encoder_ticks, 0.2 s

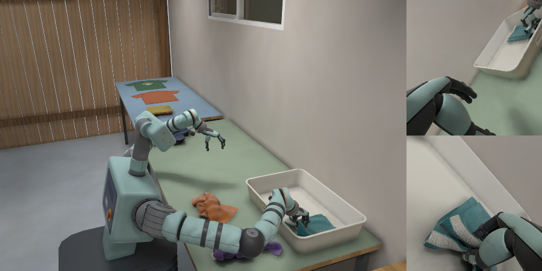R joints 80 56 -57 82 73 -76 73, 701 -230 37, 5 0 -100, 100 -6 5, 7, tips 11 29 105, 17 48 105, 4 49 104. L joints 63 80 -13 117 108 -95 57, 538 265 223, 13 -4 -99, -92 36 -14, 62, tips 13 -2 105, 18 -76 105, 3 -77 105. Torso joints 139. Base. Camera -80 -1157 939, 34 86 -38, 93 -37 -3
2960,2687,1395,2985,2874,1184,2876,7,11,29,105,17,48,105,4,49,104,2764,2956,1895,3379,3276,964,2699,62,13,-2,105,18,-76,105,3,-77,105,139,0,0,2048

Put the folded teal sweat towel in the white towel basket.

2960,2688,1394,2987,2877,1181,2878,1,16,56,93,17,31,98,4,42,102,2764,2956,1895,3379,3276,964,2700,62,12,-1,105,18,-76,105,4,-77,105,139,0,0,2048
